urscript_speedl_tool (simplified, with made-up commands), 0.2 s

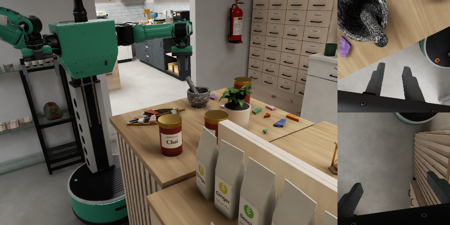R -562 292 1102, 0 100 0, 82 0 57, 110. L 59 385 1454, 2 100 0, -99 1 17, 31. Base. Camera 581, -2 41 91, 100 5 0

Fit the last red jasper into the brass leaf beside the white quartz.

right: speedl(in_tool([-0.002, 0.002, 0.000, 0.00, 0.00, 0.00]), a=5)
right: rq_move(0)
left: speedl(in_tool([0.000, -0.002, 0.001, -0.01, 0.01, 0.00]), a=5)
left: rq_move(184)
set_base([-0.027, 0.313, -0.47])
